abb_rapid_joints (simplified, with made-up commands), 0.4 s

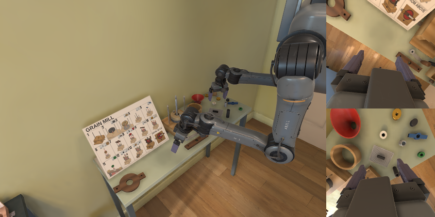R joints -5 8 -14 106 18 -94 44, 417 -232 124, 12 -7 -99, -73 -68 -4, 92. L joints -10 -1 4 112 0 -83 0, 435 270 143, 32 2 -95, 6 -100 0, 94. Torso joints 597. Base. Camera 52 892 908, 48 -65 -59, -84 -53 -9
T_ROB_R: MoveAbsJ [-4.9,8.3,-13.9,105.9,17.8,-93.8,44.4], v10, fine, tool0;
T_ROB_R: g_MoveTo 92.1;
T_ROB_L: MoveAbsJ [-10.3,-1.1,3.9,111.6,-0.5,-82.7,0.0], v10, fine, tool0;
T_ROB_L: g_MoveTo 93.7;
Set_torso [597.2];
Set_base [0.0,0.0,0.0];

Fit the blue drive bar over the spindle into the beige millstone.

T_ROB_R: MoveAbsJ [-10.6,1.0,5.3,104.5,17.5,-91.0,34.2], v300, fine, tool0;
T_ROB_L: MoveAbsJ [-10.3,-1.0,3.8,111.6,-0.4,-82.7,0.1], v10, fine, tool0;
